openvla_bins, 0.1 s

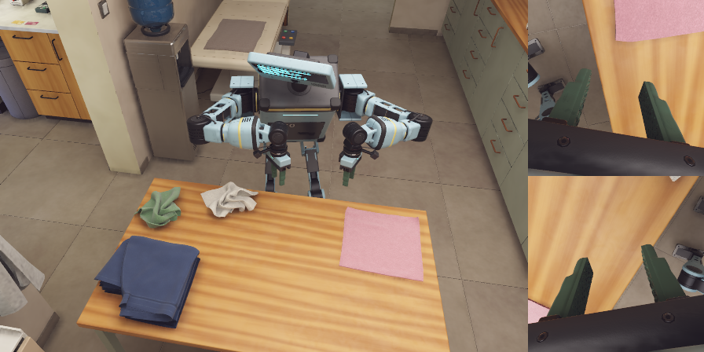R 57 10 1559, 1 81 58, -47 -51 72, 51. L 338 13 1554, 1 81 58, -53 50 -69, 50. Base. Camera 2033, 0 -72 -69

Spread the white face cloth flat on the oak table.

128 128 128 128 128 128 118 128 128 128 128 128 128 116 127 116 130
